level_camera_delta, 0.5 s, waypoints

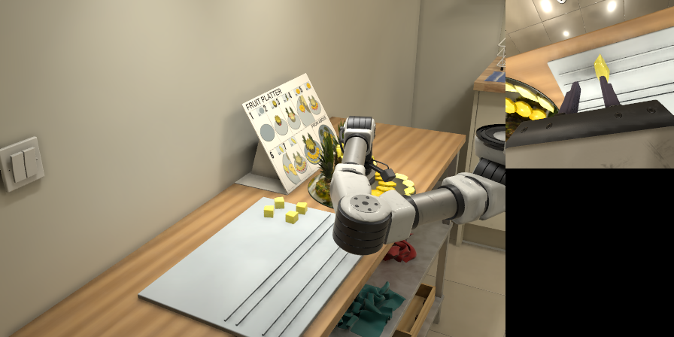R 233 651 1210, 0 100 -1, -55 0 -84, 36. Base. Camera 718, -2 39 92, 100 4 0

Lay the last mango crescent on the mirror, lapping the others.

R486507475500496501500 B500500500
